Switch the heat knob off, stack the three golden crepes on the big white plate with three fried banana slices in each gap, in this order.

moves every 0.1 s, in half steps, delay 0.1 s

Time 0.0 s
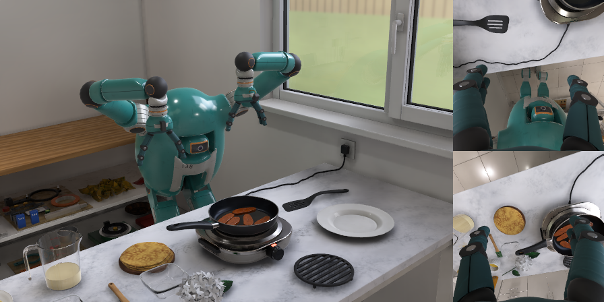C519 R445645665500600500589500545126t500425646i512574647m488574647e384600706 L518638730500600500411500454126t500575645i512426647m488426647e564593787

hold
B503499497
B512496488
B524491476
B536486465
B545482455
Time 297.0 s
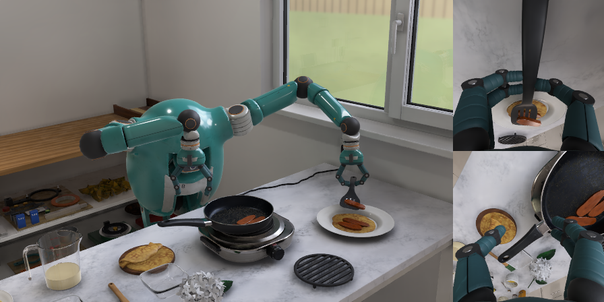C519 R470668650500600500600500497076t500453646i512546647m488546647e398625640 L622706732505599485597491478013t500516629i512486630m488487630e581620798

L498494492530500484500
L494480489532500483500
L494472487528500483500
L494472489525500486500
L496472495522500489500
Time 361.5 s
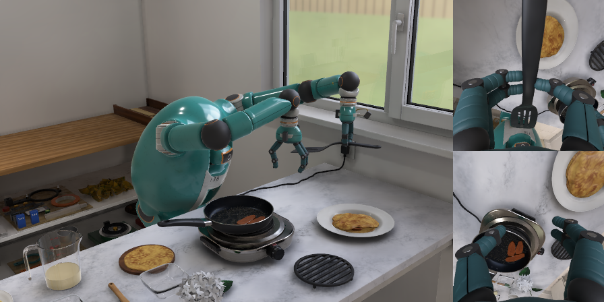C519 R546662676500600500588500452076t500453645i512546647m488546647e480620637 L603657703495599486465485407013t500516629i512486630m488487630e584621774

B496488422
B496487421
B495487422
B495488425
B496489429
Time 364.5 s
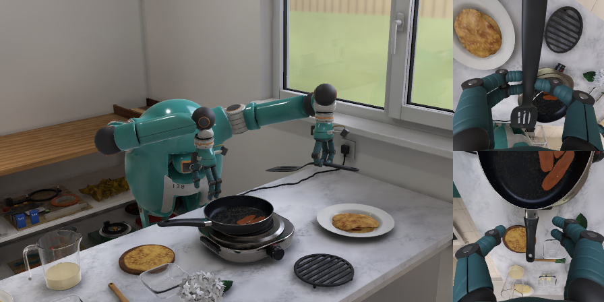C519 R482664640497600505558506419076t500453645i512546647m488546647e411622640 L579655658496598483447483417013t500516629i512486630m488487630e584623739

R587544547508482506500 L518500511501496497500
R585544548508482506500
R576540545506484506500
R563534538506486504500 L500500500
R539520523503492501500
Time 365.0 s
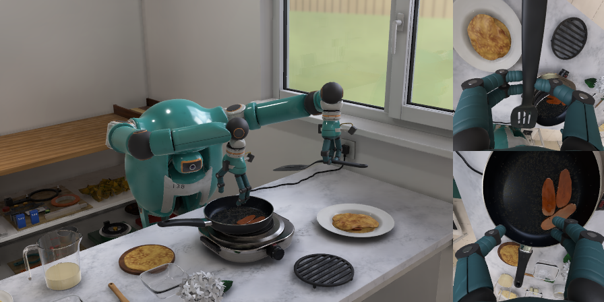C519 R504675653488599511570516430076t500453645i512546647m488546647e436628646 L584655662498598483450484415013t500516629i512486630m488487630e585623742

hold
hold
hold
R499512503510500511500e518502511
R497524503519500521500e534506520
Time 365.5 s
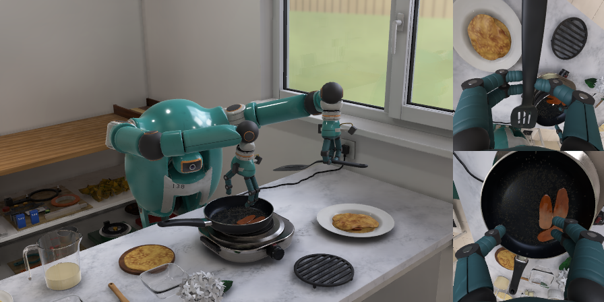C519 R508678656486598512572518433076t500453645i512546647m488546647e443630649 L584655662498598483450484415013t500516629i512486630m488487630e585623742

R499530504523500524500e543510528
R499532503520500523500e548514531
R499532503516500518500e538514527 L500500500498500501500
R499528503510500511500 L500498500
R498518501
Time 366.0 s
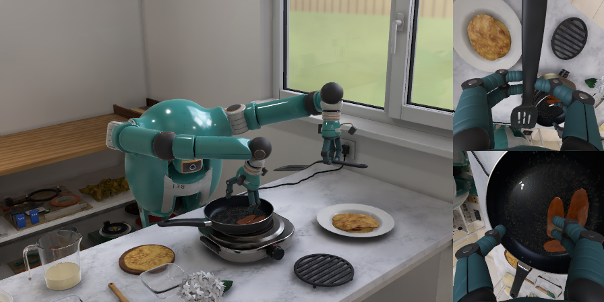C519 R507686657468590530566544439076t500453645i512546647m488546647e454633656 L584656662498598482450483415013t500516629i512486630m488487630e585623743

hold
R499500498500500500500
hold
hold
hold
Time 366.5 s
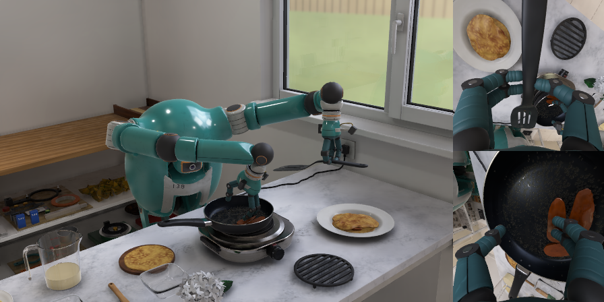C519 R507688657466589531565546440076t500453645i512546647m488546647e454634656 L584655662498598482450483415013t500516629i512486630m488487630e585623743

hold
hold
hold
R501502502
R499502503
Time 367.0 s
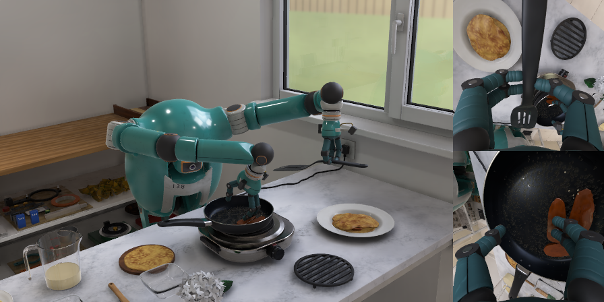C519 R507688657466589531565545439076t500453645i512546647m488546647e454634656 L584655662498598482450483415013t500516629i512486630m488487630e585623743

R495502504
R492502507
R485502513
R479502519
R473502521
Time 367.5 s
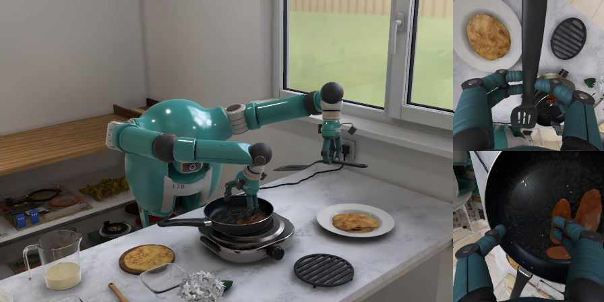C519 R505688659467589530565545439076t500453645i512546647m488546647e450634653 L584655662498598482450483415013t500516629i512486630m488487630e585623743

R470504524
R468504529
R466504530
R469498527
R474492523503500501500
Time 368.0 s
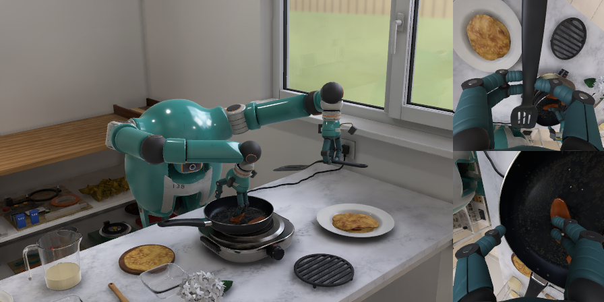C519 R497689666467589530566545439075t500453645i512545647m488546647e442633648 L584655662498598482450483415013t500516629i512486630m488487630e585623743

R477492520i500501500
R480494517
R485498513
R492502507
hold
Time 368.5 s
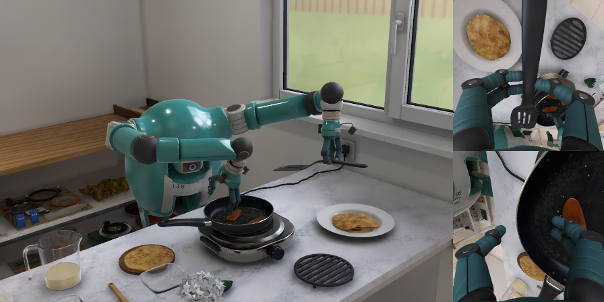C519 R491687671467589531566545440075t500453645i512546647m488546647e436632645 L584655662498598482450483415013t500516629i512486630m488487630e585623743

R500500500
hold
hold
hold
hold
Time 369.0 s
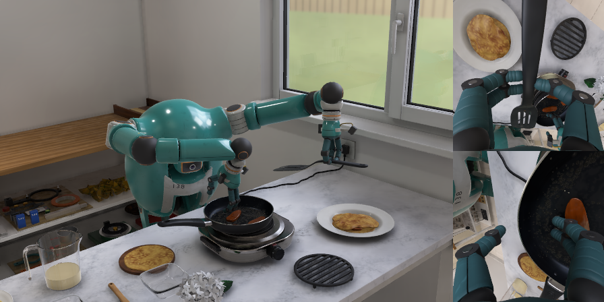C519 R491687671466589531565546440075t500453645i512546647m488546647e436632645 L584655662498598482450483415013t500516629i512486630m488487630e585623743

hold
hold
hold
hold
hold
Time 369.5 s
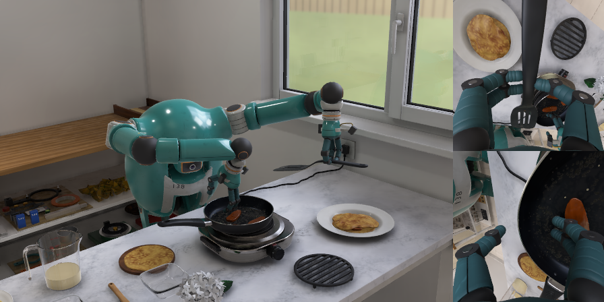C519 R491687671466589531565546440075t500453645i512546647m488546647e436632645 L584655662498598482450483415013t500516629i512486630m488487630e585623743

hold
hold
hold
hold
hold
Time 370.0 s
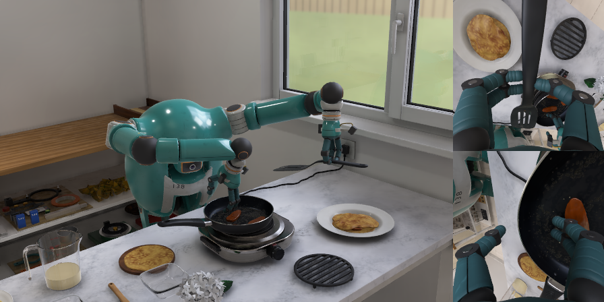C519 R491687671466589531565546440075t500453645i512546647m488546647e436632645 L584655662498598482450483415013t500516629i512486630m488487630e585623743

Lt500486491i500514492m500511494
hold
hold
hold
hold
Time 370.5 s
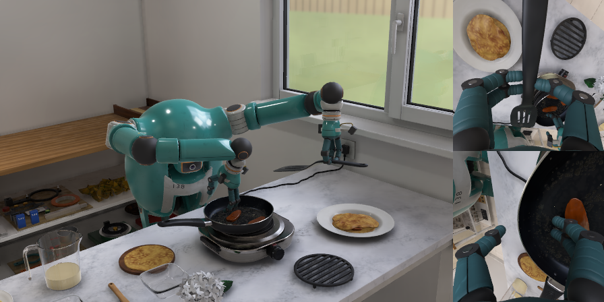C519 R491687671466589531565546440075t500453645i512546647m488546647e436632645 L584655662498598482450483415013t500516629i512486630m488487630e585623743

hold
hold
hold
hold
hold
